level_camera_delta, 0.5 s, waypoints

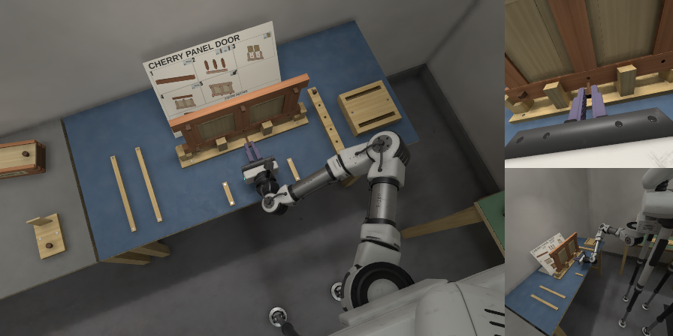R -11 1145 407, -34 21 91, 94 1 35, 11. Base. Camera 1228, 0 96 28, 100 0 0

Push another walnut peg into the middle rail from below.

R495502512500500500489 B500500500
